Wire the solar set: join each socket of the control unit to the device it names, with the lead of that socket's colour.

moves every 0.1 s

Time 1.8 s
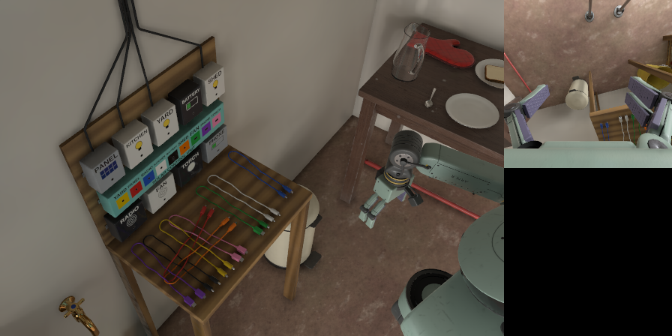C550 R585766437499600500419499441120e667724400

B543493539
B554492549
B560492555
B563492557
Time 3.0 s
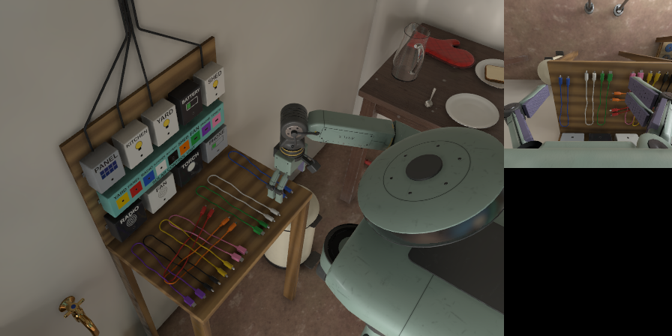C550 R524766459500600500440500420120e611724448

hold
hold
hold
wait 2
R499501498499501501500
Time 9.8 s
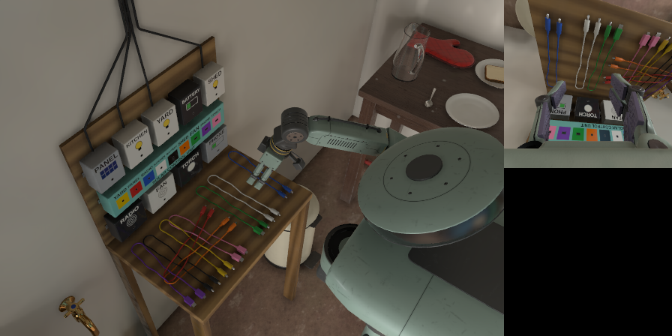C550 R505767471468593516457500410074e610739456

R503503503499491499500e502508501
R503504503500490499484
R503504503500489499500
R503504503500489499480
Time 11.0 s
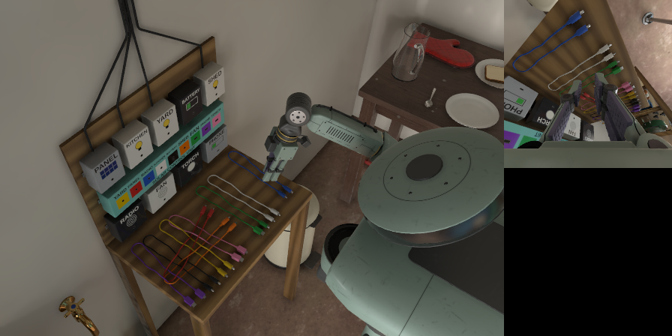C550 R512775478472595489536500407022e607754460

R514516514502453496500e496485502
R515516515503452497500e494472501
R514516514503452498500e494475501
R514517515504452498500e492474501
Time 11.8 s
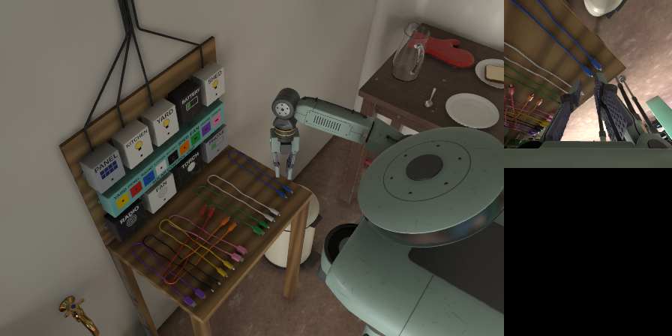C550 R523789490502598481599500513022e602739461

R514516516504453500500e498499501
R513518515504454501500e502508501
R508522508503461502500e504515501
R501524500502472502500
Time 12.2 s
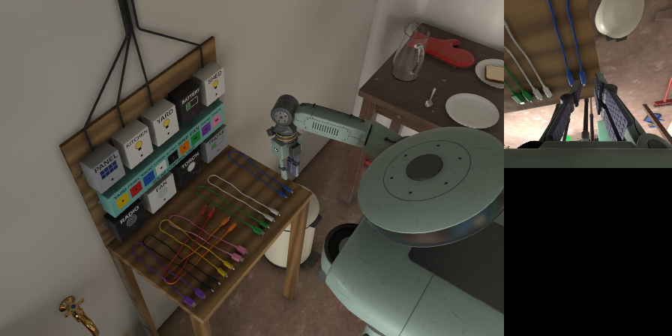C550 R527797494509599489575500566022e602741462

R494518491501485501500
R490509486501495500500
R492503489
R496501495
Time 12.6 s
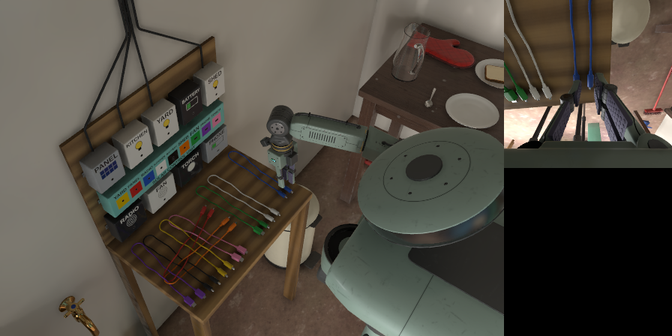C550 R524800490510599491569499572022e602744462

hold
hold
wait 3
R502507503499500499500
R503513506498499499500
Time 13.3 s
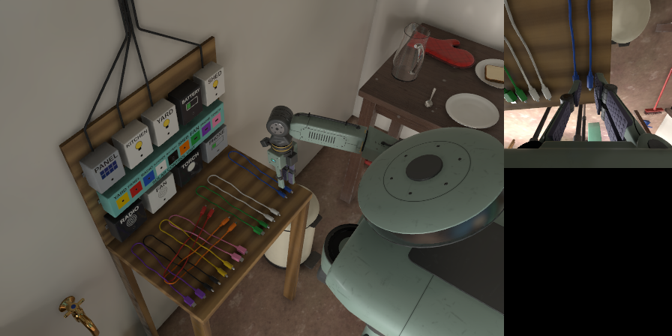C550 R525802491511599490569500572022e602745463

R503517505e498505502
R501515502500500499500
R501509500
R500504500500500500500
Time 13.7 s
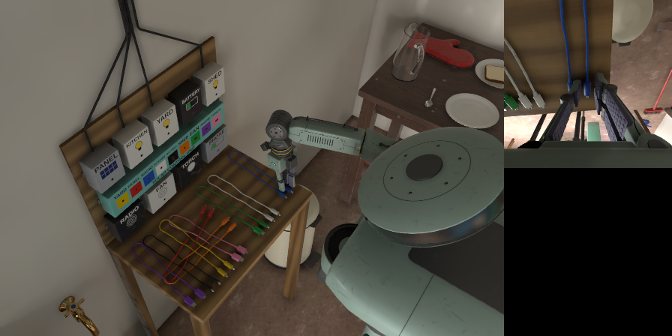C550 R525807492512599489569499572022e601747463

hold
hold
hold
R500501500
R500502500
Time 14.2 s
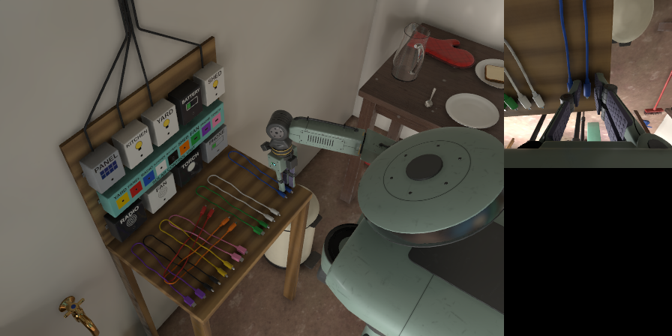C550 R525808492512599489569500572022e601747463

R500503500
R500503500
R500503500
R500503500
R500500500
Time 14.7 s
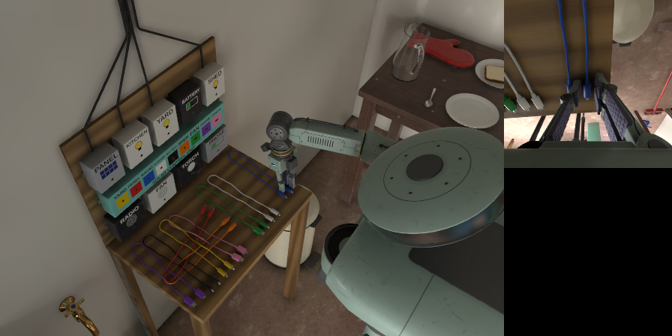C550 R525808492511599489569500572022e601748463

hold
hold
hold
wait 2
R500493500503499503500
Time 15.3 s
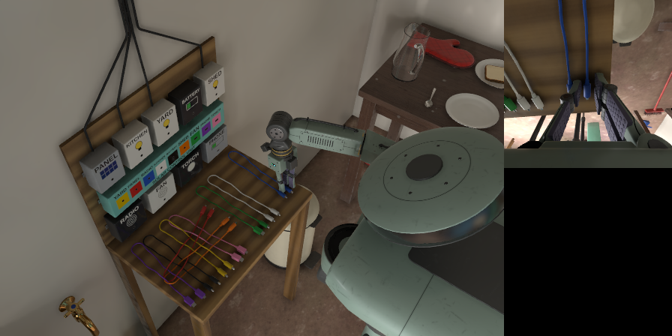C550 R525808492511599489569500572022e601748463

R501487499506498506500
R506487494506498506500
R511494489503498504500
R511503489
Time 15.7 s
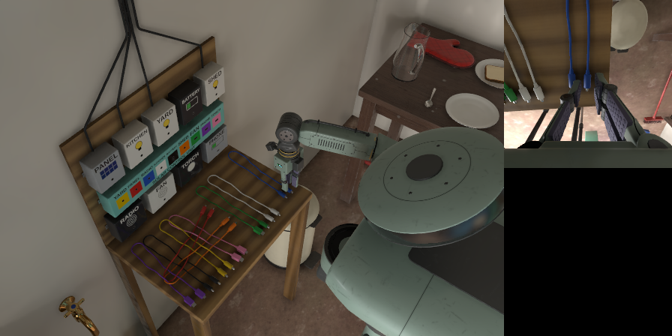C550 R528804489504600496567500574022e608748459

R509509492
R505513496e504504497
R502513498e501502499
R500508500e501503500
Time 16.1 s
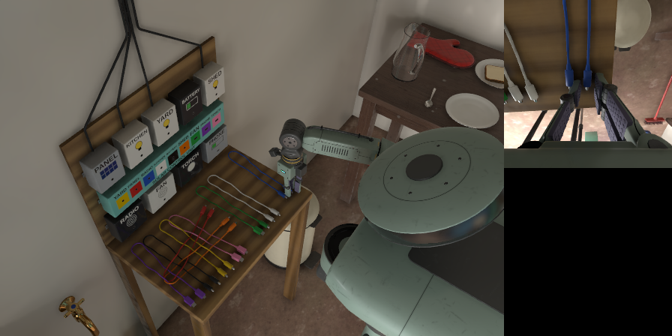C550 R530809487504600496567500574022e611749457

Re501503500
hold
hold
R500502500500500500478
hold
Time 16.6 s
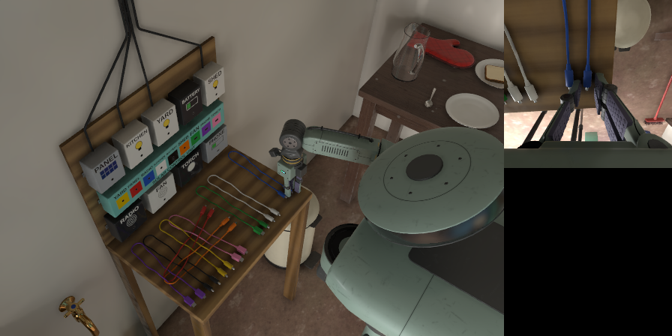C550 R530809487504600496567500574022e611750457

hold
hold
hold
hold
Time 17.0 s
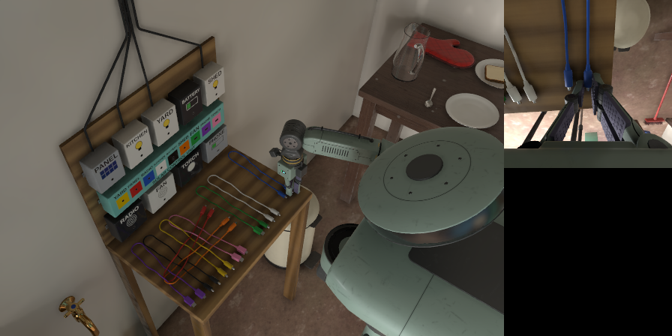C550 R530809488504600497567500574012e612750457

hold
hold
hold
hold
R499493500
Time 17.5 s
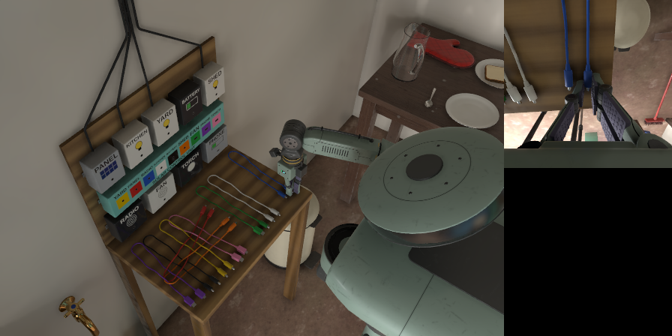C550 R530809487504600497567500574011e612750457

R501486499499499500500
R509484499500495500500
R517489498501492501500
R517499498501491502500e517500485
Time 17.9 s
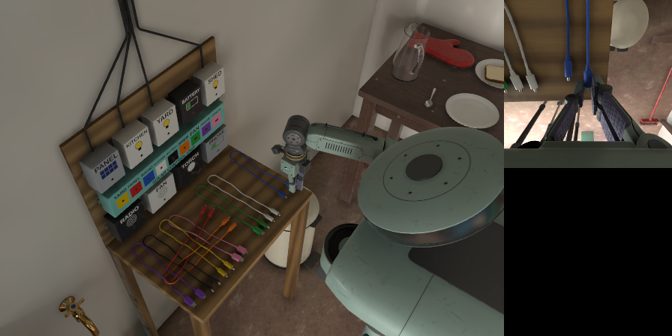C550 R533804487504600497562500578011e614749454

R514508498501493501500
R508513499501496500500
R503513500500498500510
R500508500
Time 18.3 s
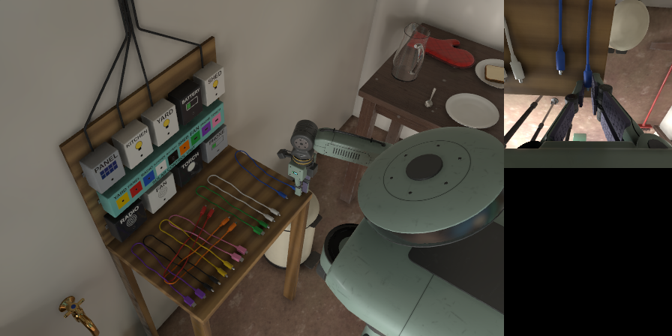C550 R537808486503600498556500583011e618751451

hold
hold
R499500500
R494500504499500498500
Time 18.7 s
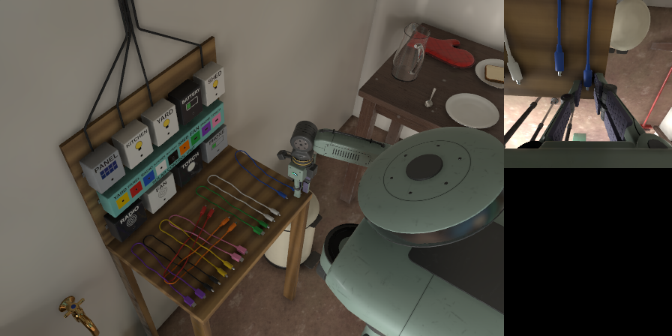C550 R537809487503600498556500583021e618751451

R489499508497500495500
R486499510496500493500
R487499509496500494500
R492499506497500496500
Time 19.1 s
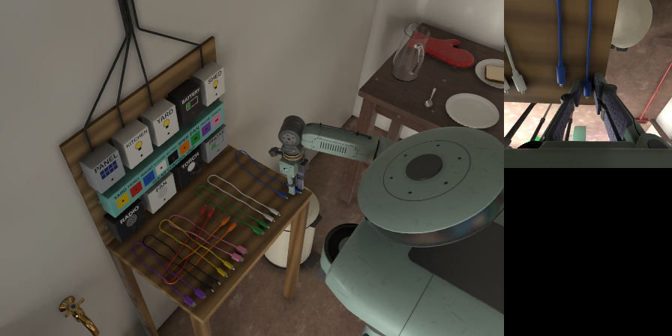C550 R532808490510599493556500583021e609749459

hold
hold
hold
hold
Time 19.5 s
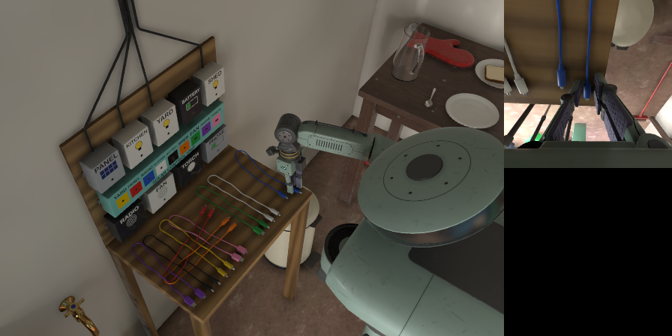C550 R531808491512599492556500583021e607749460

hold
hold
R500500500500500500479
hold
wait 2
